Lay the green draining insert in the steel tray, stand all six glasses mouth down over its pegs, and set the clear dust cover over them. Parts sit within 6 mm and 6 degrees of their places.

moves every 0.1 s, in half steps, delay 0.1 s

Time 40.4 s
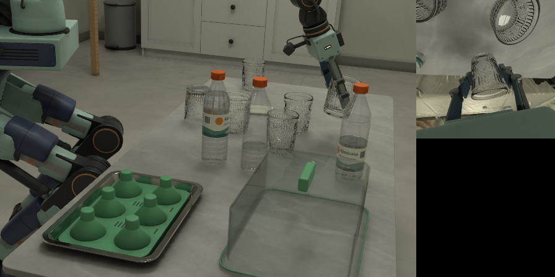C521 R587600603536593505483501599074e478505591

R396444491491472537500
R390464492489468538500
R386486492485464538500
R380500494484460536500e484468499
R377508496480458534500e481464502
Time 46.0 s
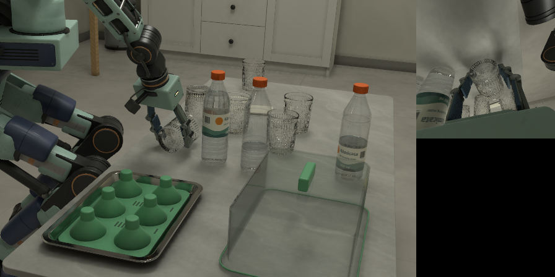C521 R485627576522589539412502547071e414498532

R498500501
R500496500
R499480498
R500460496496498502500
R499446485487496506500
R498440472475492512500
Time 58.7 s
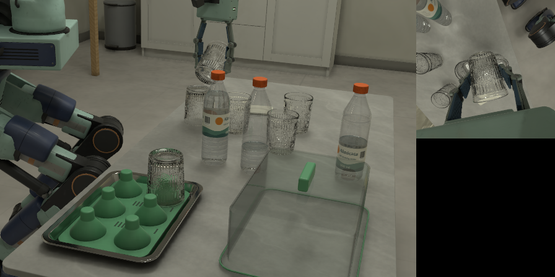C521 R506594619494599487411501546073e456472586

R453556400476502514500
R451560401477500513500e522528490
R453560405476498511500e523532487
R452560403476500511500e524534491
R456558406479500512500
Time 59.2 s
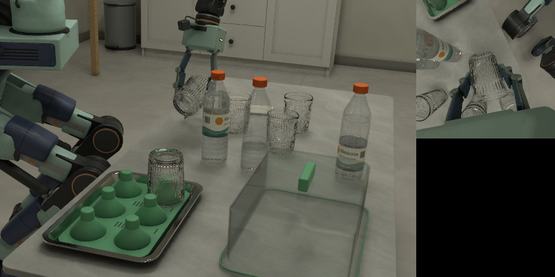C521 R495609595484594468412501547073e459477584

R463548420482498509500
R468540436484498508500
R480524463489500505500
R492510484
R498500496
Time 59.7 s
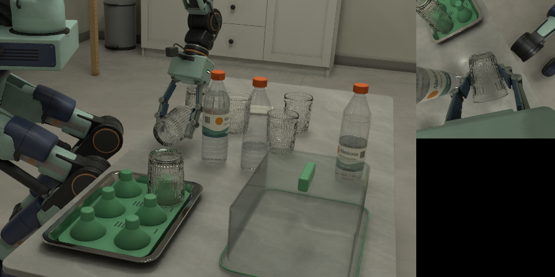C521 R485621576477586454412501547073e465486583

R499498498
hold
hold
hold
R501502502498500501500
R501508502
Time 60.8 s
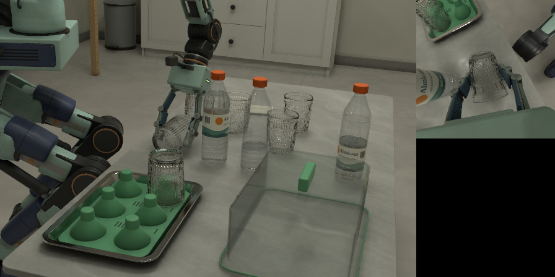C521 R485626575476585454412501547073e468490583

hold
R500500500
R500502500502500499500
R500500500504500498500
R499500498509500496500
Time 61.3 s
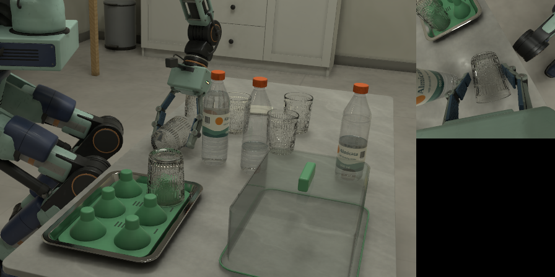C521 R485627575476586454412501547088e468490583

R497500495523500487500e459474451
R496500491539500479500
R495498489550500474500
R495500489555500472500
R493500490557500471500
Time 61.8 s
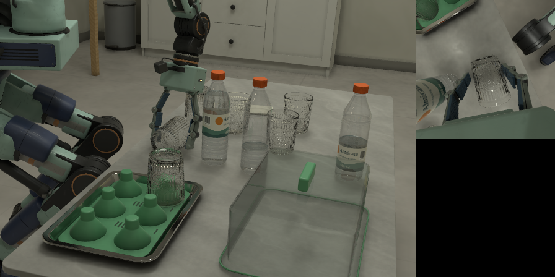C521 R484627574489597478412501547088e455483568

R493500490557500471500e369526376
R495502489557500471500e355560371
R497502488557500471500e338598371
R497502488554500470500e332632387
R498500490547502473500e347640419
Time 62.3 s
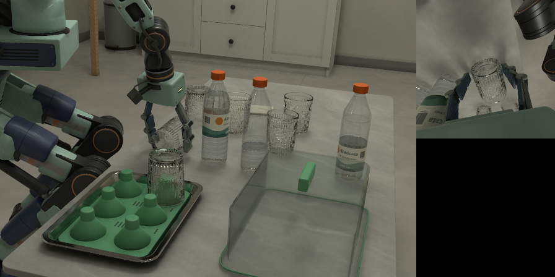C521 R482627570517593533411500546088e410500530

R499500494534502482500
R500500496517500490475
hold
R500500500
hold
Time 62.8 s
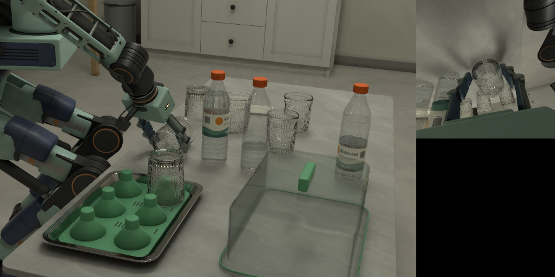C521 R482627569528581551411501546075e395515524

hold
hold
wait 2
R500498500
R500492500
R499474498
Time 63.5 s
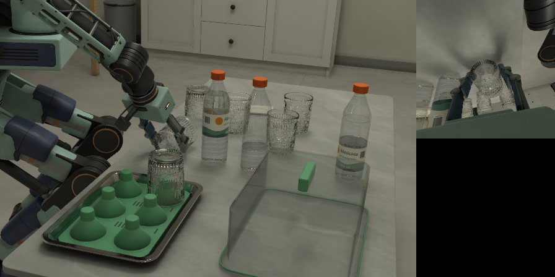C521 R482627568528582551412501547071e395515525

R499454489496502502500
R495434467489502505500
R492426442483504510500
R491424420476506514500
R489424406469506519500
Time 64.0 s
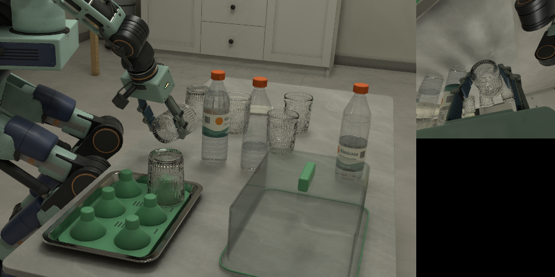C521 R481614562525586544413501548071e394501529

R488422400467506520500
R487424398467506520500
R488424395466506521500e526436550
R489430397466508521500
R491438392463512524500
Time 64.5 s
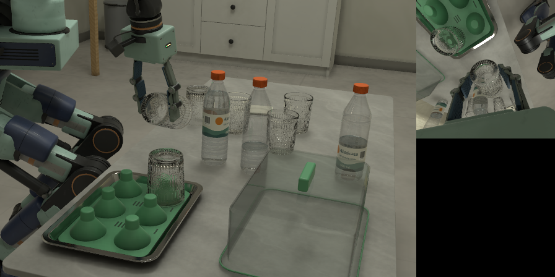C521 R477592532508599511416501554071e401474546

R493450386460516528500
R497468380457520531500e581500517
R496488378455522537500e593526500
R494516379453518540500e608550491
R495536381452512543500e618574487
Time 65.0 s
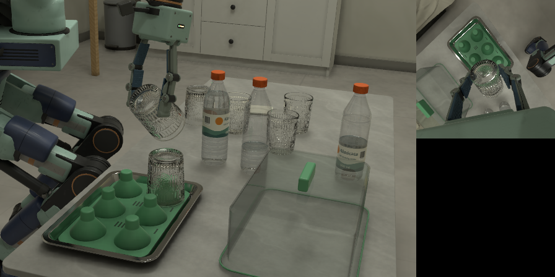C521 R475583501478594476426500567071e423477549

R494552384450508544500e619598486
R492560389451504545500e614618488
R492556404457500540500
R493544424466500531500
R496526453478500519500
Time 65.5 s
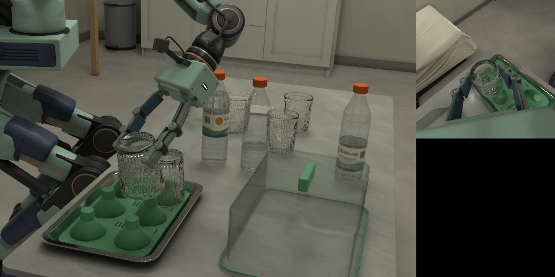C521 R473596473444562446431500572071e451507546

R499512478489498510500
R498504492
R498504496
hold
hold
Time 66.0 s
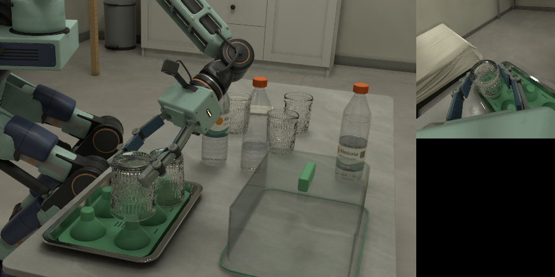C521 R473599468440554441431501572071e453511547

R500498500498500501500
hold
hold
R500500500
hold
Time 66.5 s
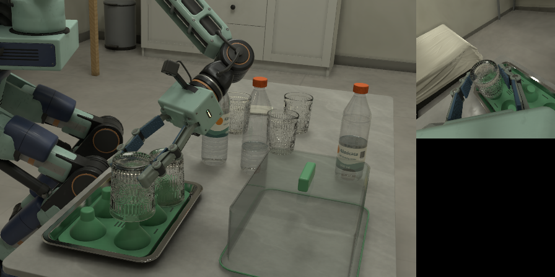C521 R473599468440554441431501572071e453511547

R499504498
R499514498501500502500
R498538496
R498560496
R499562498
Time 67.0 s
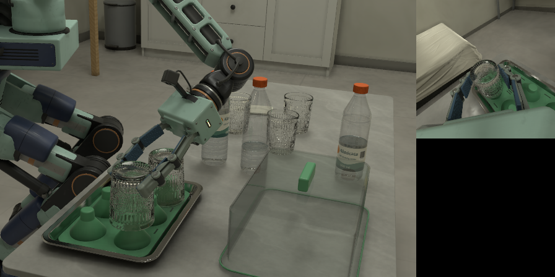C521 R472607467439554442431500572071e455518546

R501548502e505538496
R501528502
R500514500
hold
hold
R501504502502500499513
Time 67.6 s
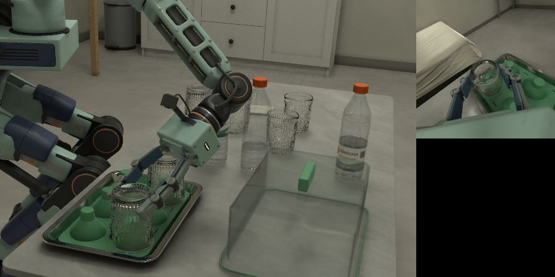C521 R472614467439553441431501572071e456524546

R501502502
hold
hold
hold
hold
R503498501
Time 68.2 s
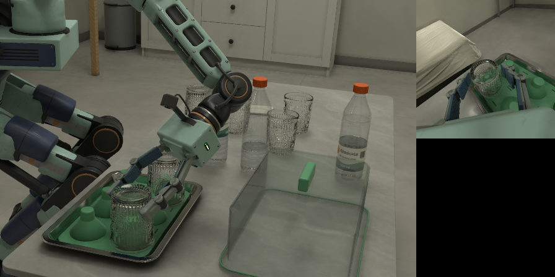C521 R472614467439554441431501572084e456524546

R504496505
R516488515
R525480526
R538468538502500499500
R545462548503500496500
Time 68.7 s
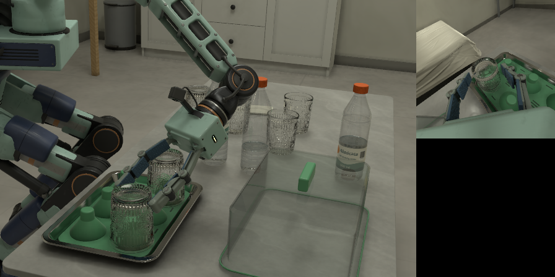C521 R478610472440554442431501572084e458520548

R557454559509498491500
R562452570516498486503e496444515
R566446579519498480500
R568446583523498478504
R571444586525496477500
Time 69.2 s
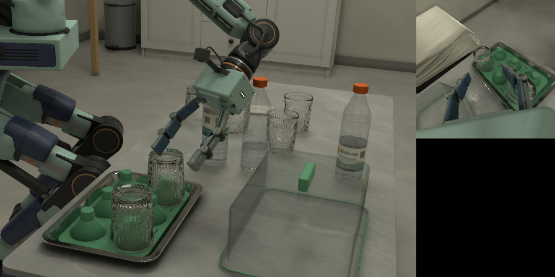C521 R495596492450570449429501570088e457505554

R571448586525496477500
R570450587525496477500e485458511
R568456587525496477504e486466509
R566470593526496476500e487474506
R566484597528496476500
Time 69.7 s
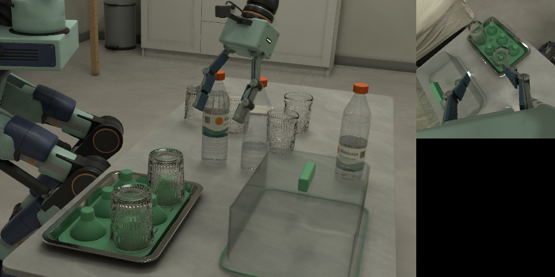C521 R512584513468587462426501567092e454495557

R566494602530494475503
R564498603530492475505
R562500603531492477500
R562500603531494477503e495506489
R565502604531494477500
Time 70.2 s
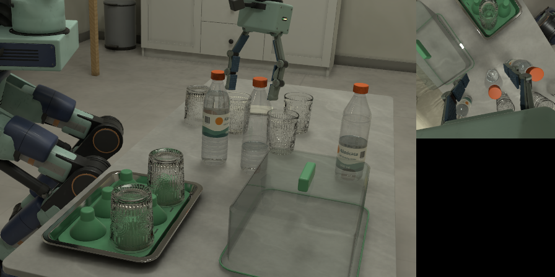C521 R531583545493599489422501562100e452491557

R563502601531494477500
R561506606533494476500
R556514604535496475504
R546534602535500475500e492534468
R537548597535506475500e488542461
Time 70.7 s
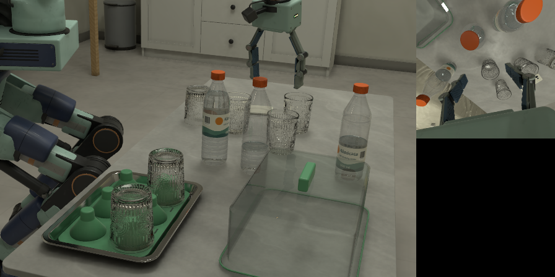C521 R547586573514597518419501559104e452496554

R531560598536508472500e485548458
R526564598536510472503e488554461
R525568601536510472500e491566462
R525564596534510473500
R521558583528508476500
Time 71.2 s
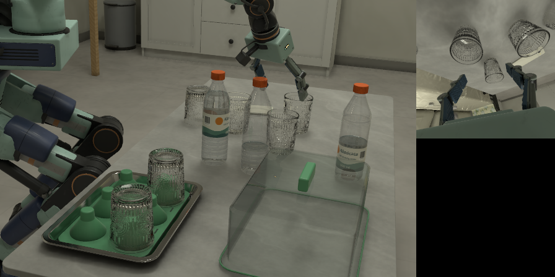C521 R555603600539581544424500566107e451511545

R515546566521506479500
R510528540514504487500
R503514516508502494500
R500506504
hold
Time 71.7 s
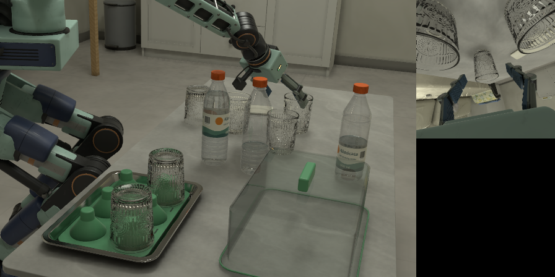C521 R557609609548571552427500568107e451521543

hold
hold
R502502499
R508508503
R519522513
R529536524499502498500
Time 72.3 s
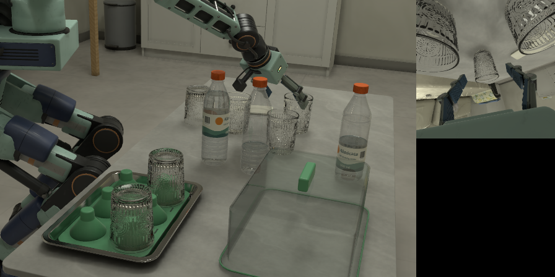C521 R558610610548571552426500568107e452522543

R532544531
R532546531
R529544528500500500500
R524534524500500500460
R516520515500500500460
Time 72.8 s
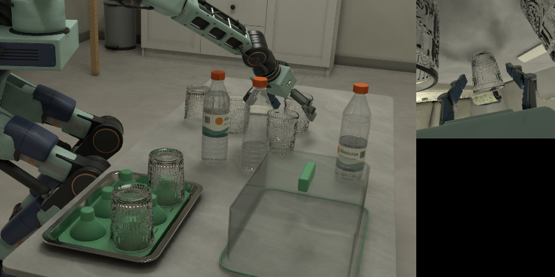C521 R567622618548570552427500568107e463533552

R506510508499500498460
R501502502499502498462
hold
R500498500500500500500
R500500500
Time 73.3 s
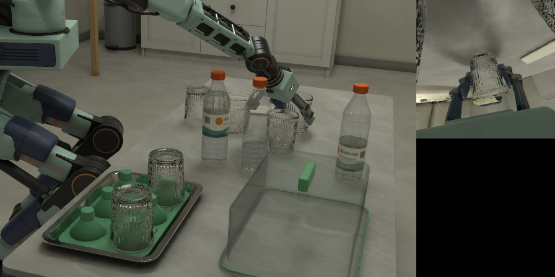C521 R568624619549570551427501568074e463533553

hold
hold
R500496500
R500490500
R496470497496498502500
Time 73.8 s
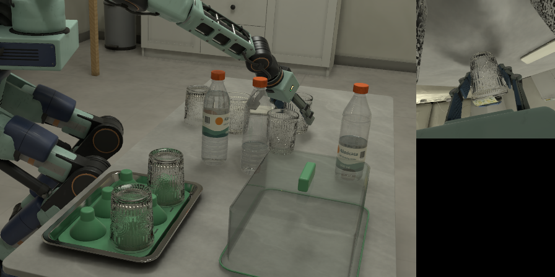C521 R568624619549570552427501568074e463533552

R488450493494496505500
R467428482484490514500
R446416470474482521500e486400509
R429408463466476527500e485390520
R418414457461474529500e485388534
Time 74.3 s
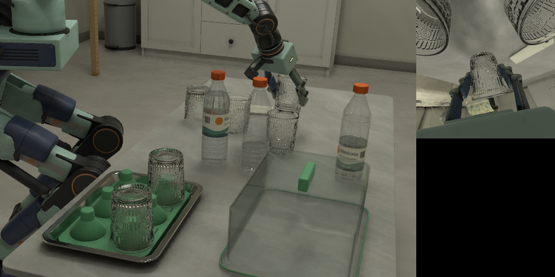C521 R559607615535583544421502561074e462516554

R412422455456480529500e485388547
R407440453453492531500e484398556
R397464449452506534500
R390490446452516534500
R391518447454514533500
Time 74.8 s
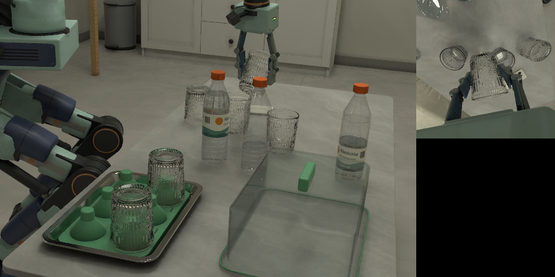C521 R531592601503600503417501556074e456483569

R396540454455506532500
R398562457455496532500e535508546
R400572461456490529500e545526543
R401578463458488529500e550536545
R404576466459486526500e554546550
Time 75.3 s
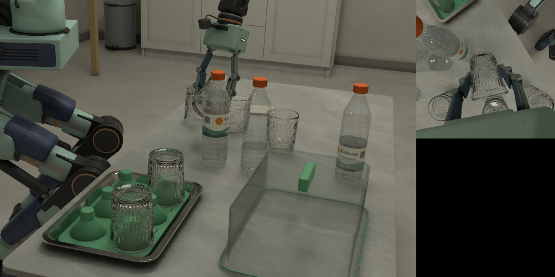C521 R504609590478591464416501554074e465485582

R412570468462486522500e553554546
R431554475469490519500e544552541
R455534484481494511500
R479516492491498504500
hold
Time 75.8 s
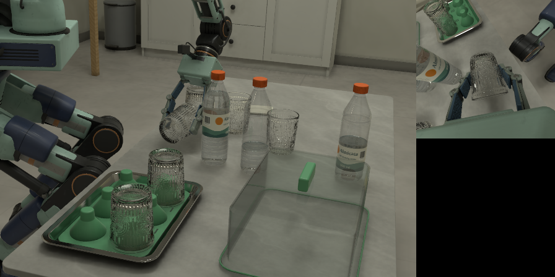C521 R488621584470576442412501547074e474495591

R498502501499500503500
R500498500
hold
R500498500
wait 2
R500502500
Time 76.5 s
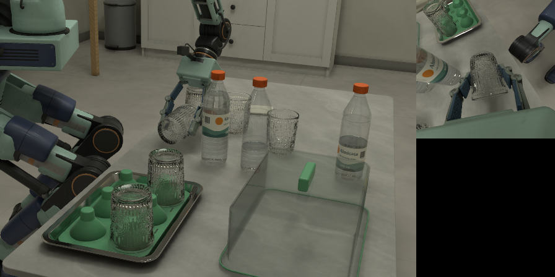C521 R488622584470575442412500547074e474496591

R499506498
R499516498
R500524500
R501522502
R501512502500498500514
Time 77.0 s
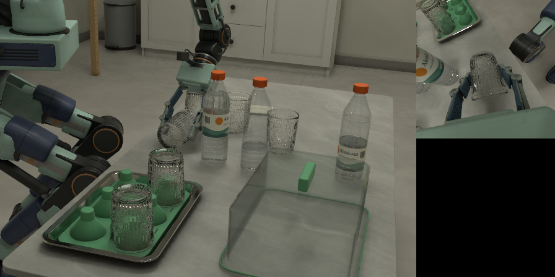C521 R488626584469575442412500547074e476499592

hold
hold
hold
hold
R500500500504500498500
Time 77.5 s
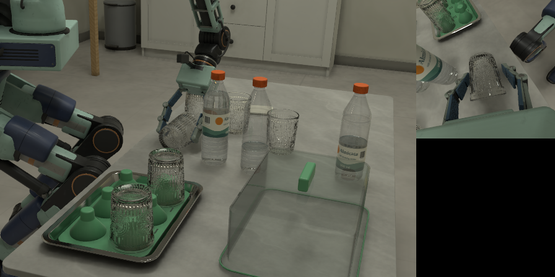C521 R488627584470575442411500546088e477499592

R499500498510500493500
R497500495526500485500
R498500492541500479500e438442414
R496500491553502473500
R496500491559502470500
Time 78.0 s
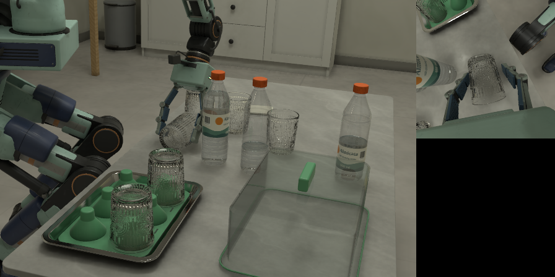C521 R487627582483592465411501546088e464488576

R495500489561500469500
R493500490562500468500
R493502490562500468500
R495502489562500468500e350560360
R497504488562500468500e334602364
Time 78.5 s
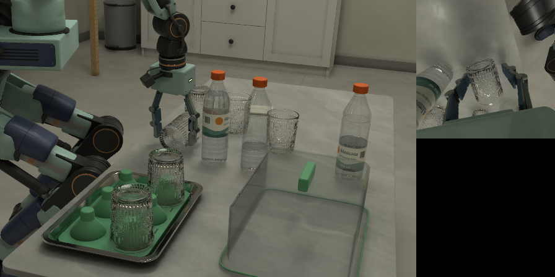C521 R485627580508599514411500546088e439485550

R498504486560502467500e321640379
R498502490556502469500e325662410
R498502492551500472500e351668446
R500500496535500481500e403622477
R499500498518500491475
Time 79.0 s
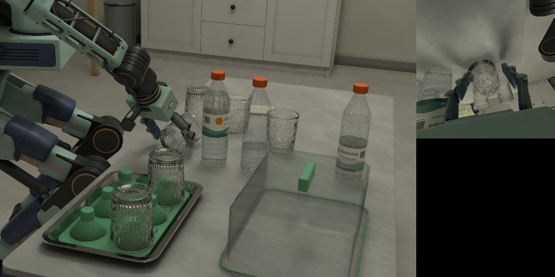C521 R484627577532573560412501547088e392526523

R498502501505500497500
R500502500
hold
hold
hold
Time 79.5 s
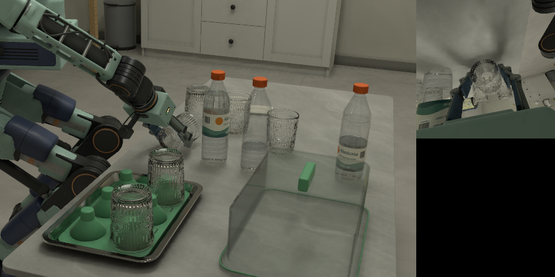C521 R484628576533571562412501547071e390528523

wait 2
R500498500
R500492500
R499474498
R498454492496498502500
R496436469486494507500
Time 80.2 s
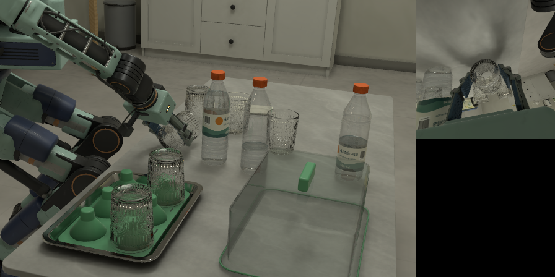C521 R484624576533572561412501547071e389523523

R494426445473488513500
R490422427460484519500
R490420412450482521500
R490420403448480520500
R491424400447482518500e539394568
